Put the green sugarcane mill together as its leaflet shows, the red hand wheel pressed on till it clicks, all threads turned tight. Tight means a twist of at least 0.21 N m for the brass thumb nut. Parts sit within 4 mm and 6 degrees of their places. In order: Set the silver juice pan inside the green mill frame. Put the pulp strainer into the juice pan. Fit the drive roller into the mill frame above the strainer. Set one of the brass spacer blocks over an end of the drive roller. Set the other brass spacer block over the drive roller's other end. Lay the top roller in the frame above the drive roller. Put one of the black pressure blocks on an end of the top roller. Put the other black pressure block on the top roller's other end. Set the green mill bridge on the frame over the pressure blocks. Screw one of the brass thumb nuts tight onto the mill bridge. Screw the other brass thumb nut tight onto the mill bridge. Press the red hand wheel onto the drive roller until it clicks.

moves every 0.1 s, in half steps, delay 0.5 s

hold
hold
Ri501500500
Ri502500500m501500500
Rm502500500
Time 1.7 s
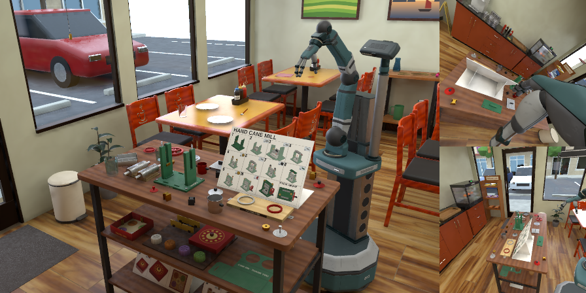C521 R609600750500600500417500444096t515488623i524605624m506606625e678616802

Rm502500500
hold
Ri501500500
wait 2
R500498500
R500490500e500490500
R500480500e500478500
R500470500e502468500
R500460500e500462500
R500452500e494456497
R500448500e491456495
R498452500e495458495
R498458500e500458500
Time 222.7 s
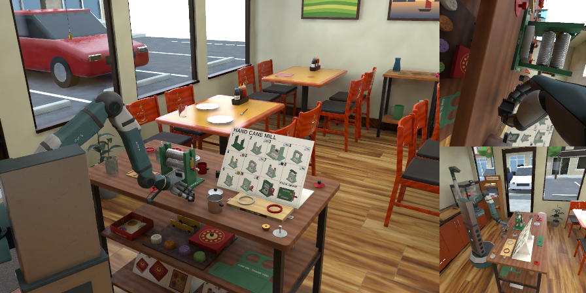C521 R467709643581559495505501600021t515528624i524563626m507564625e400590596

R531394526
R531396524
R529400522
R524418519
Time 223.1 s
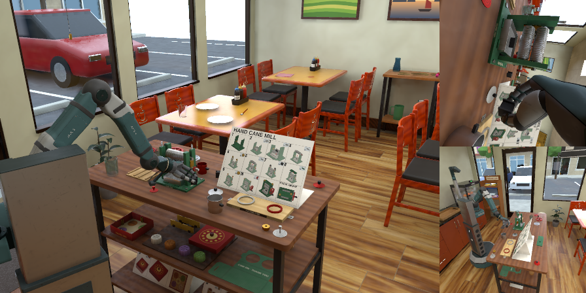C521 R472688647581559495505501600021t515528624i524563626m507564625e392579589

R516440514
R511466510
R505486505t504523492m499489495
R502496502
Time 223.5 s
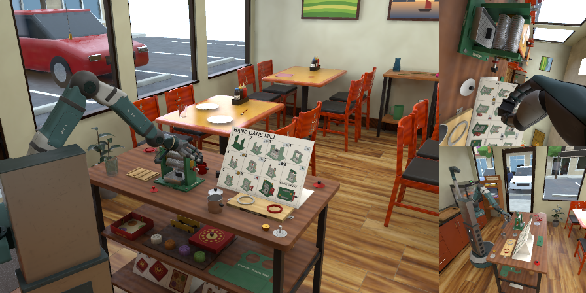C521 R478666653581559495505501600021t515528624i524563626m507564625e386572584

R500498500
hold
hold
B500500501
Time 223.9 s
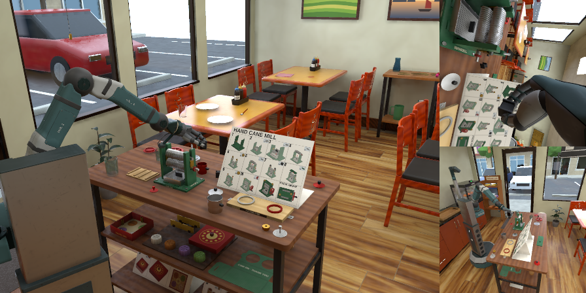C521 R482655655581559495505501600021t515528624i524563626m507564625e384571582

B500500509
B500500525
R498500502 B500500543
B500500557
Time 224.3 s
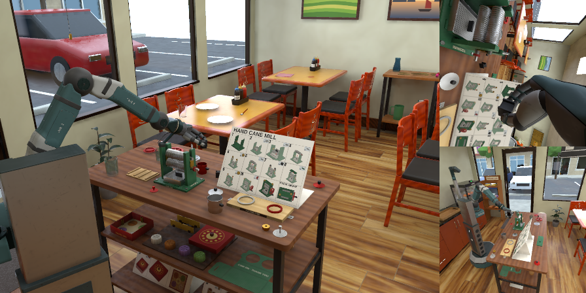C521 R482655655581559495505501600021t516528624i524564626m507564625e384571582

R498500502 B500500565
B500500568
B500500566
Rt502523493m499490496 B500500558
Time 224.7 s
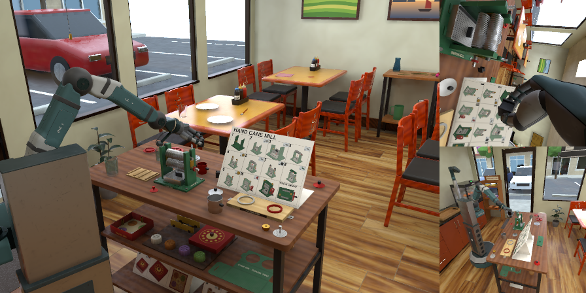C521 R474655664581559501499501600021t516528624i524564626m507564625e381571584

B500500545
B500500529
R500500498 B499500513
R502500498 B495500505
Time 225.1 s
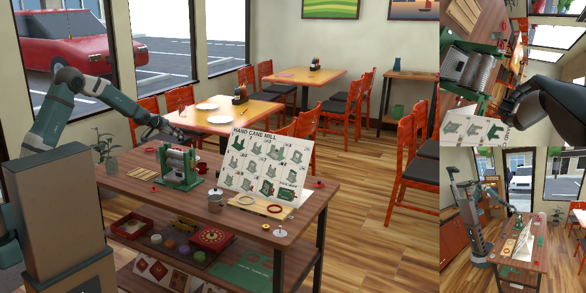C521 R447655684579559517479501598021t516528624i524564626m507564625e372571588

B488500507
B479500513
B470500520
B462499526
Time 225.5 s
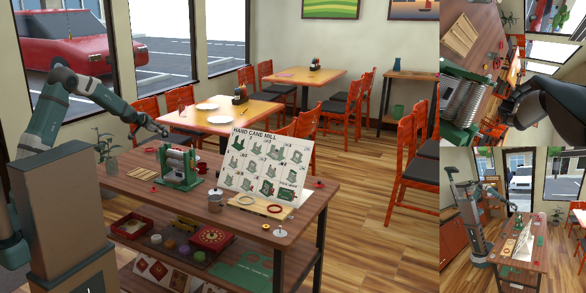C521 R433655692577559524470501595021t516528624i524563626m507564625e368571589

R500500500 B455499531
B449498534
B443498538
R500498500 B438498542
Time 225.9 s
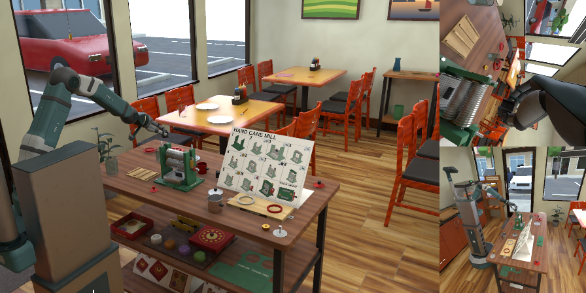C521 R435655690576559526467501594021t516528624i524563626m507564625e373571585

B433497544
R500500500 B430497548
B429497547
B428497548
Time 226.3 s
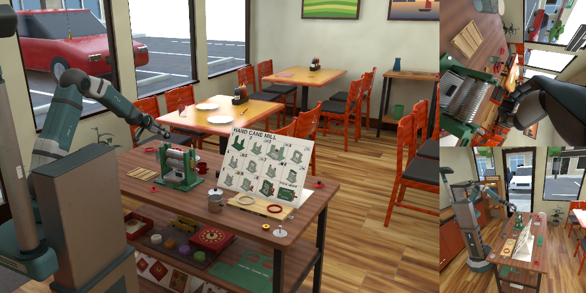C521 R437655687573559534457501590021t516528624i524563626m507564625e386571576

Rt501523492i499488496 B428497549
B429497548
B431497546
B434497544
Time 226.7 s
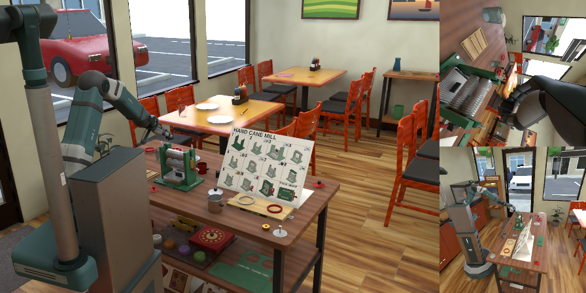C521 R442655682568559544445500584021t516528624i524563626m507564625e407571565

B438497541
B444498537
B450498533
B456498529
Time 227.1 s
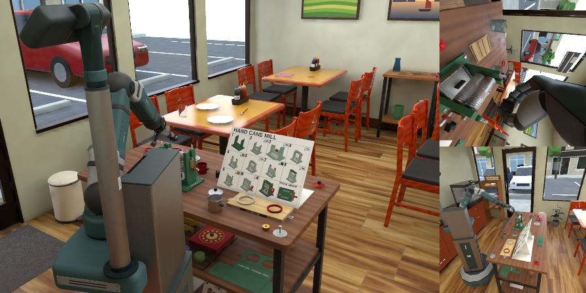C521 R448655678561559553434500575021t515528624i525563626m507564625e429571557

B463499524
R500500500 B471499517
R500500500 B480499513
B489499508
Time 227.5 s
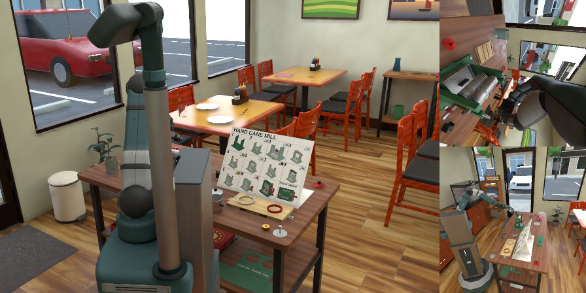C521 R452655675554559560426500567021t515528624i525563626m507564625e448571553

hold
hold
hold
hold
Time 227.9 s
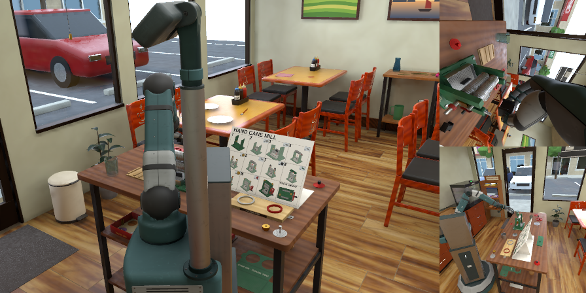C521 R455655674551559563422500562021t515528624i525563626m507564625e458571552

hold
R488502515500498500500t503523492 B500500500
R475504533500496500500
R458510557500494502500
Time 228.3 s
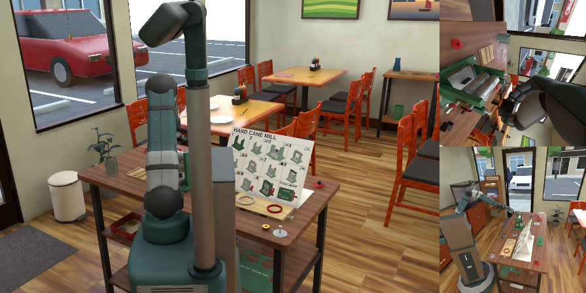C521 R456655674551559563422501562021t515528624i525563626m507564625e459571552

R445512575500494502500
R438514585500492502500
R435512582500492500500
R442510573500494500500
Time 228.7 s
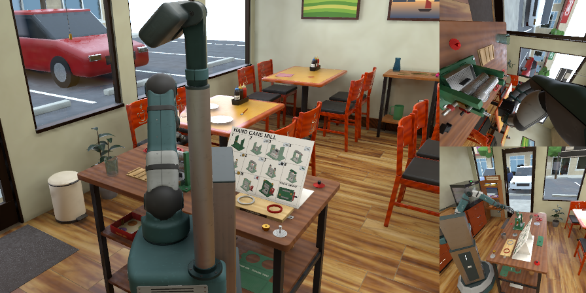C521 R453655677550559564421501561021t515528624i525563626m507564625e458573554

R447510562500494502500
R457516551
R466524540
R476536527502498500500
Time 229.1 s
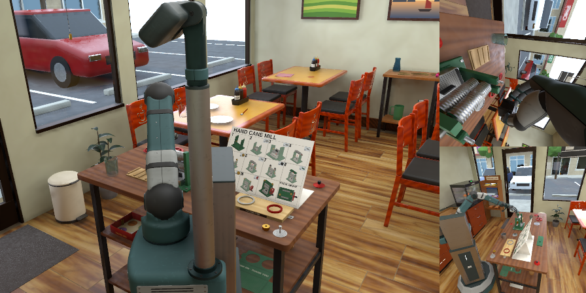C521 R442658694546560565418501557021t515528624i525563626m507564625e453584567

R483544518502498500500
R491538509
R496528503
R498514500
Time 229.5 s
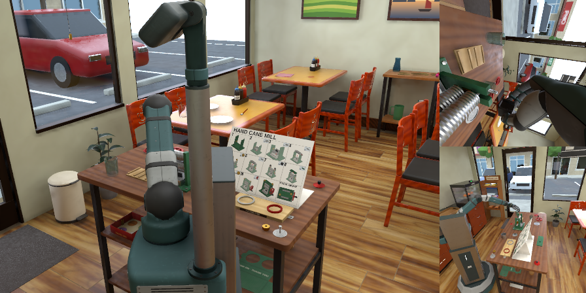C521 R433662706544561566417500555021t515528624i525563626m507564625e450595575

hold
hold
hold
R500500498504500501500t504523492m499490496
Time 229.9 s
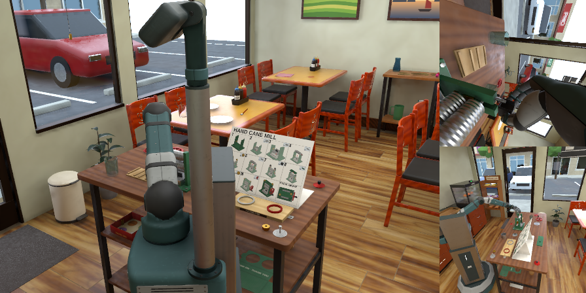C521 R431669708543561567416500554021t515528624i525563626m507564625e448601579

R502502498510498499500
R502506498512498500500
R502508500
R500510500502500500500
R500508500
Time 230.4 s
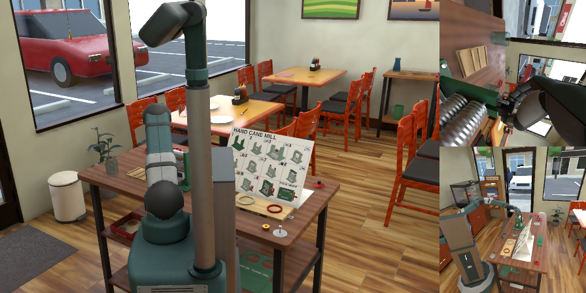C521 R431670708543560568416499554021t515528624i525563626m507564625e448601579

R500508500
R500508500
R500508500
R500504500
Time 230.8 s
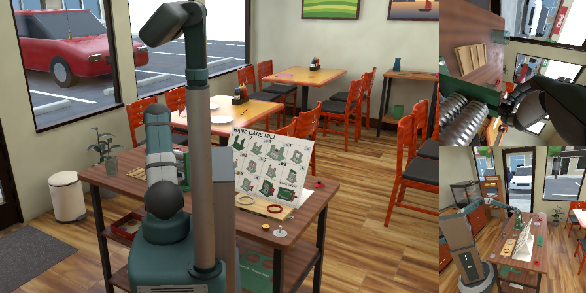C521 R431671708543556571416496554021t516528624i525564626m506564625e448602579

hold
hold
R500502502501502504500
R499504504503504508500
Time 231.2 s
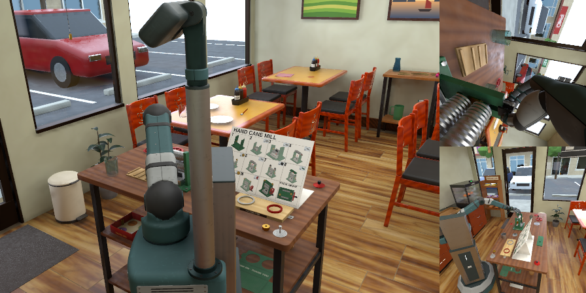C521 R431673708543556571416496554021t516528624i525564626m506564625e448602579

R499508504503504508500
R497510504503502506500
R497512504
R498514502
R498514502
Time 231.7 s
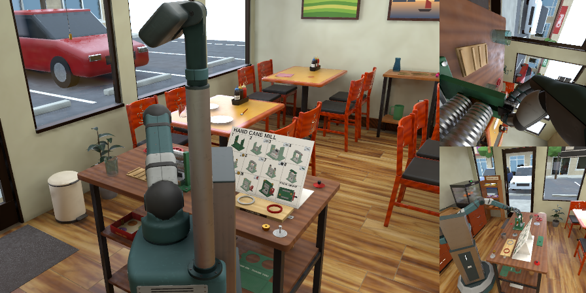C521 R431674708542556571416494555021t516528624i525563625m506564625e448603580

R497514504
hold
R498506502
hold
